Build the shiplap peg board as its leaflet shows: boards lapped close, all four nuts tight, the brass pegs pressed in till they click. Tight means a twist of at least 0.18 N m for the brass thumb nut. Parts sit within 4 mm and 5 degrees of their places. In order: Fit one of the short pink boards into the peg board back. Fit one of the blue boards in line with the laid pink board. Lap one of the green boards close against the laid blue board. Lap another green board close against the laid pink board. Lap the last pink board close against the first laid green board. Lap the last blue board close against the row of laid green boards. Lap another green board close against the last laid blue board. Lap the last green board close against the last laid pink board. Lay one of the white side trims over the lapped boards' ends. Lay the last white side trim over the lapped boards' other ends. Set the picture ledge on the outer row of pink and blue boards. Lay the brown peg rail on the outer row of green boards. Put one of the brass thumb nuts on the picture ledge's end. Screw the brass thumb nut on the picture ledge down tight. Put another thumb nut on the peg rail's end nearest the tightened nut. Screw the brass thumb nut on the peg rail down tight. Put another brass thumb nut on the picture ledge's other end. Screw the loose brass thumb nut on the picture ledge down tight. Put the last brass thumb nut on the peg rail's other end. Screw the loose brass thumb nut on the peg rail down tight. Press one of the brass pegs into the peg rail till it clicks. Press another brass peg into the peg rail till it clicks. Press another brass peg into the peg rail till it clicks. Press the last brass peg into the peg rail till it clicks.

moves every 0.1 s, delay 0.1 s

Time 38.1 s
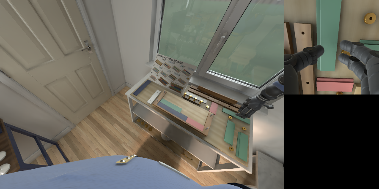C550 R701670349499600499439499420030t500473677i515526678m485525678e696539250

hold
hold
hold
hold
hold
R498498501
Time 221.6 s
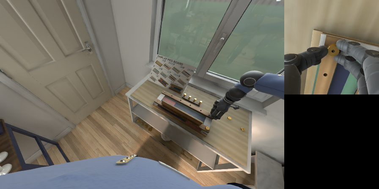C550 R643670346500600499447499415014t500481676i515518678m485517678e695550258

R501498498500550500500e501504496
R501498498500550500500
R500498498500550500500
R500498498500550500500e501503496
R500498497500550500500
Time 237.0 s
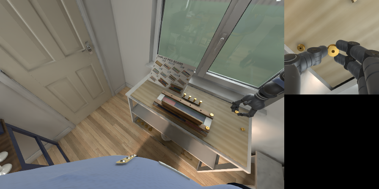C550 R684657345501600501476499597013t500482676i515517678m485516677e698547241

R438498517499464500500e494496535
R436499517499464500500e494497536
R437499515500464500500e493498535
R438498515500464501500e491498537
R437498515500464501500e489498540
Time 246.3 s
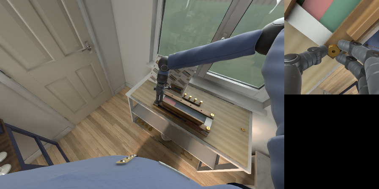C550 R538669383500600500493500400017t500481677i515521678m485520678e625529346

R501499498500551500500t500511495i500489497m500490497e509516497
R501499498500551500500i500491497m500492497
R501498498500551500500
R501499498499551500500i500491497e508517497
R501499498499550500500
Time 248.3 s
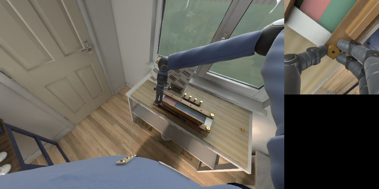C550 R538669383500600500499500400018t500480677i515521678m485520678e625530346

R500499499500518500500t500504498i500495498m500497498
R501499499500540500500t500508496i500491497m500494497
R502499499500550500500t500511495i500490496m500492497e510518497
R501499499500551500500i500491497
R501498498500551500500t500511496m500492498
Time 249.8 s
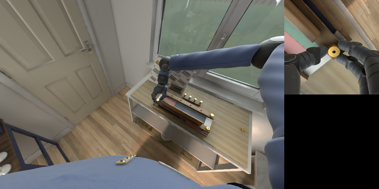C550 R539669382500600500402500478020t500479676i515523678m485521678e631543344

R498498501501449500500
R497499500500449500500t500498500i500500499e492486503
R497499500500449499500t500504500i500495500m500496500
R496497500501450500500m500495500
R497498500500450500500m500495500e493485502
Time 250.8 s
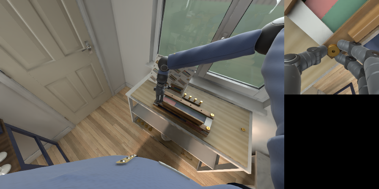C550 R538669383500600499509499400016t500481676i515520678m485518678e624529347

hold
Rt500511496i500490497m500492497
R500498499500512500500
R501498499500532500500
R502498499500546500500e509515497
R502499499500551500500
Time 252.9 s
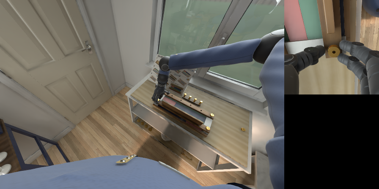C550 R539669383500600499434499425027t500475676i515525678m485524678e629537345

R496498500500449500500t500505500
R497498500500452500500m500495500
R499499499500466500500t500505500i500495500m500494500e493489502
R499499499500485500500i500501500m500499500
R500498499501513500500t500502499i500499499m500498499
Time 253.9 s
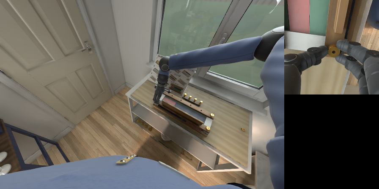C550 R539669383499600500439500421014t500482676i515519677m485519678e628535345

R500499499500551500500t500510497m500490497e505514498
R500498498499550500500
R500498498499550500500t500508497m500491497
R500499499500539500500t500504498i500497499m500496499
R499499499500523499500t500500499i500500499m500500499
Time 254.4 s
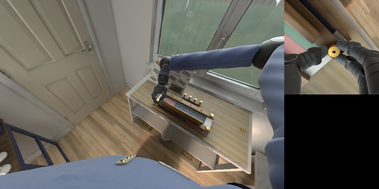C550 R539669382499600500400499500014t500482676i515519678m485519678e632543344

R499498500500496499500t500498500i500502500m500502500e499498501
R499499501500469499500t500497500i500503500m500503500e497491502
R498498501501453500500t500497500i500503500m500503500
R498499501500449500500e493486503
R498498501500449500500
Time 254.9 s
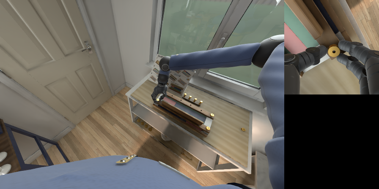C550 R539669383499600500407499464022t500479676i515523678m485522678e631542344

R498498501501449500500t500498500m500501500
R498499499501449500500t500501501i500499501m500497500e494485502
R497498499500450500500t500503501i500496501m500495500
R497498499500450499500m500495500
R498499500501457500500t500505500i500494500m500501500
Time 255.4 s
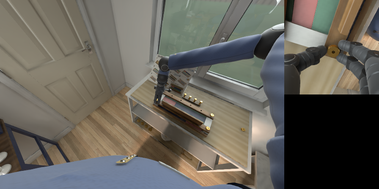C550 R538669383500600499472499404020t500479677i515522679m485521678e627533346

R499499500500472500500t500501500i500494500m500502500e496492501
R499499499500495500500t500502499i500498499m500498499
R499499499500523500500t500506498i500496498m500492498
R500499499500543500500t500507497i500495497m500491497e510515497
R501499499500551500500t500508497i500495498m500492498
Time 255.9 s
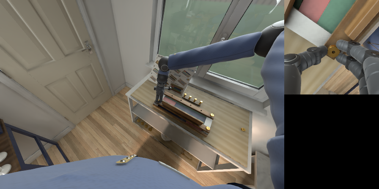C550 R539669383500600500483500402016t500481677i515518678m485520678e626531346

R501498499500551500500t500510496i500494497m500492497
R500498499500551500500t500510496i500493498m500491497e508516497
R500499499500551500500t500511496i500492497m500489497
R500498499500551500500
R500498499500550500500e507515497
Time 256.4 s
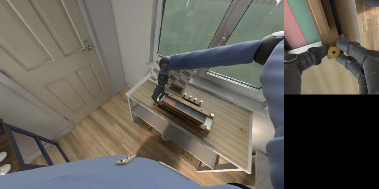C550 R539669383500600500411500455014t500482676i515518678m485519678e630539345

R499499499499546500500t500507497i500494498m500493497
R499498499499533500500t500502499i500498499m500498499
R499499500500514500500t500499500i500501500m500501500
R499498501501485499500t500498500i500502500m500502500e496494502
R499498502501461499500t500497500i500503500m500503500
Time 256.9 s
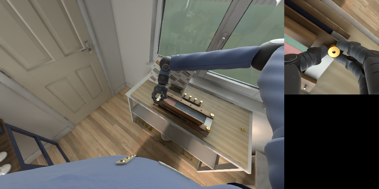C550 R539669382499600500400499508016t500481676i515520678m485520678e632545343

R498498502500450500500t500495500i500504500m500505500
R498499500500448500500t500495500i500503499e495487502
R499498500500449500500m500501500
R498498500501449500500t500498500i500501500e491485503
R498499500501450500500t500505500i500496500m500494500
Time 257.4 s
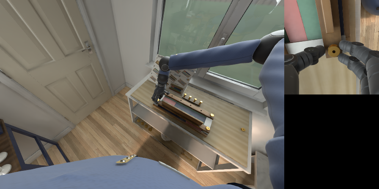C550 R539669383500600499431499427027t500475676i515525678m485525678e629538345

R497498500501450500500t500505500
R497499499500451500500i500495500m500495500e491485503
R497498500500463500500t500505500i500496500m500500499
R498498499500479500500t500502500i500496500
R500499499500507500500i500499499m500498499
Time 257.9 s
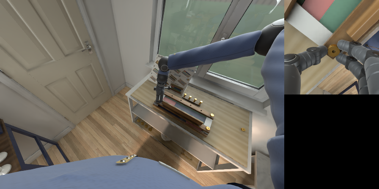C550 R538669383500600500503500400017t500481677i515521678m485520678e625530346

R501499499500533500500t500505498i500496499m500493499
R501499499500548500500t500510496i500493497m500490498e507518498
R501499499500551500500t500511495i500492497m500490497
R500499499500551500500t500511496m500490497
R500499499500551500500i500493498m500489497e508516497
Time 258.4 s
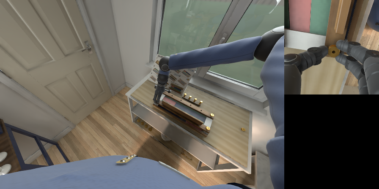C550 R539669383499600500441500419014t500482676i515518677m485519678e628535345

R500499499500551500500
R500499499499550499500
R500499499499550500500e504516498
R499499499500542500500t500505498i500496499m500495498
R499499499500527500500t500500499i500499500m500500501
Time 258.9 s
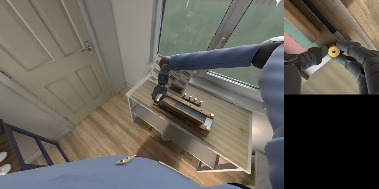C550 R539669382499600500400499496014t500482676i515519678m485519678e632543344

R499499500500502499500t500499500i500501500m500502500
R499499501500474499500t500498500i500503500m500503500e497493502
R499499502501455500500t500496500i500504499m500504499
R499498501501449500500t500496500i500504500m500504500e494485502
R498498500500449500500
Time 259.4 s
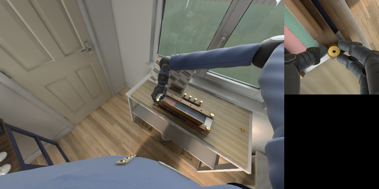C550 R539669383499600500405499468022t500479676i515523678m485523678e631542344

R498498500500449499500t500498500i500501500
R498499500501449500500t500500501m500498499e492486503
R497499500501450500500t500504500i500496500m500494499
R497498500500450500500
R497499499500454500500t500506500m500495500e493487502
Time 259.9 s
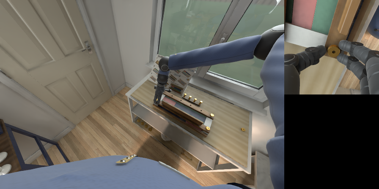C550 R539669383500600500469500405021t500478677i515523678m485521678e627534346

R498498500501469500500t500505500i500496500m500500501
R499499499500484500500t500499500i500495500m500501500
R500499499500494500500t500502499i500499500m500499500
R499499499t500506497i500497498m500494498
Rt500512496i500495498m500491497
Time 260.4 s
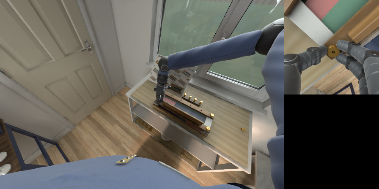C550 R538669383500600500509500400017t500480677i515519678m485520678e625529346

Rt500513495i500493497m500490496
hold
Ri500493498
R500498499500514500500m500491497
R500498499500535500500
R501498499500547500500e507516498
R501498499500550500500
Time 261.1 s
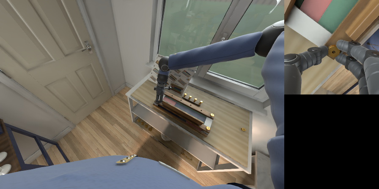C550 R539669383500600500486500401014t500482676i515519678m485519678e626532346

R500498499500551500500
R500498499499551500500e506517498
R500498499499551500500
R500498498500551500500e506515497
R500499498500551500500
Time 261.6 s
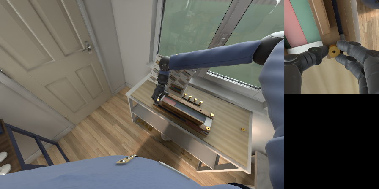C550 R539669383500600499412499452014t500483676i515519678m485519678e630540344

R499498499500543500500t500506498i500496498m500495498
R499498499500528500500t500501500i500499500m500499500
R499499500500504499500t500499500i500501500m500501500e499500501
R499498501500476499500t500497500i500503500m500503500e497492502
R498498502500457500500t500496500i500504500m500504500e496487502
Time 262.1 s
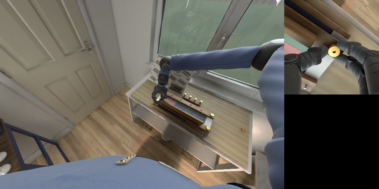C550 R539669382500600500400500508016t500482677i515520678m485520678e632545344

R498499501500450500500t500496500m500504500
R498499500501449500500i500502500
R498498500501449500500t500497500i500501500m500501500e492485503
R498499500500449500500
R498498500500449499500t500505500i500494500m500495500
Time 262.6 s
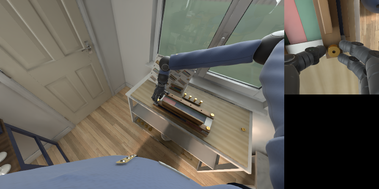C550 R539669383500600500429500430025t500477677i515524678m485524678e629537345

R497499499501450500500t500505500e493486502
R497498500501454500500t500505500m500495500
R498498500500468500500t500505500i500494500m500495500
R499499499500487500500t500501499i500498499m500499499
R500499499500515500500t500505498i500495498m500497499
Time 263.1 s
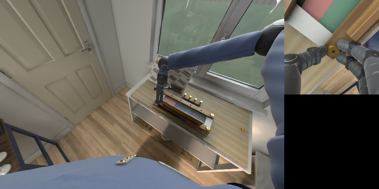C550 R538669383500600500502500400017t500481677i515520679m485520678e625530346

R501499499500538500500t500509496i500492496m500493497e507513498
R501499499500549500500t500512495i500491497m500491497
R501498499500551500500
R500498499500551500500m500491497e509517497
R500499498500551500500i500491497
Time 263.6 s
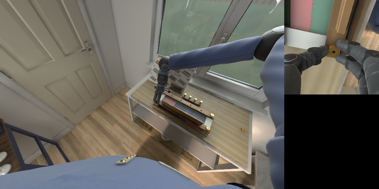C550 R539669383500600500445500417014t500482676i515519678m485519678e628536345

R500498499500551500500e507515497
R500499498500550500500
R500499498499549500500t500509497i500492497m500492497e504513498
R499498499499538500500t500504499i500497499m500497499
R499499500500521500500t500499500i500501500m500501500
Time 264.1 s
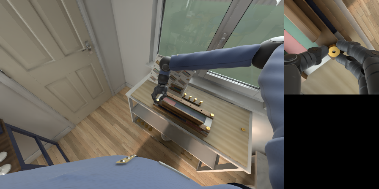C550 R539670382499600500400499493014t500482676i515519678m485519678e632544344

R499499500501493499500t500498500i500502500m500502500
R499498501501466499500t500497500i500503500m500503500
R498498502500452500500t500496500i500503500m500504500e496486502
R498499501500449500500i500503500m500504500
R498498500500449500500m500502500
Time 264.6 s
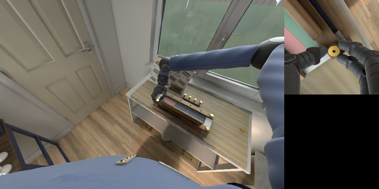C550 R539670383500600500404500471021t500479676i515523679m485522678e631542344

R498498500501449500500t500498500e494486502
R498499500501449500500t500503500i500495499m500497500
R497499500500450500500t500504500i500494499m500495500
R497498499500450499500m500495500e492487503
R497498499501459500500t500504500i500495500m500495500
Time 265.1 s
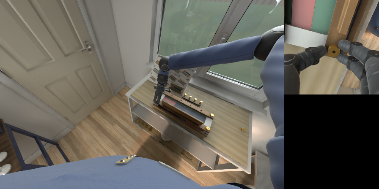C550 R539669383500600500466499406021t500479676i515521678m485522678e627534346

R499498499501474500500t500499500i500501500m500495500e495492501
R500499499500498500500t500503499i500497499m500498499
R500499500500526500500t500508497i500494498m500495498
R501499500500545500500t500512496i500491497m500493497e507515498
R501499499500550500500t500511496m500492497
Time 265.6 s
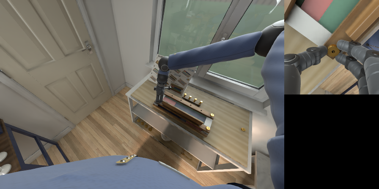C550 R539669383500600500489500401016t500481676i515519678m485519678e626532346

R501499499500551500500t500511496i500491497m500491497
R500499498499551500500t500510496e509517497
R500499498499551500500
R500499498500551500500
R500499498500550500500e506516497
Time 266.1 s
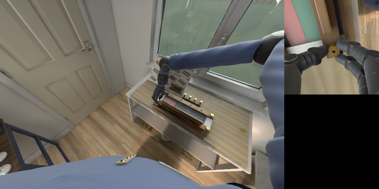C550 R539669383500600500414499449014t500482676i515519678m485519678e630540344

R500499498500545500500t500506497i500494498m500494498
R499499499500531500500t500501500i500498500m500499500
R499499500500511499500t500499500i500501500m500501500
R499499501500482499500t500498500i500502500m500503500
R499499501500460500500t500497500i500503500m500503500e495489502
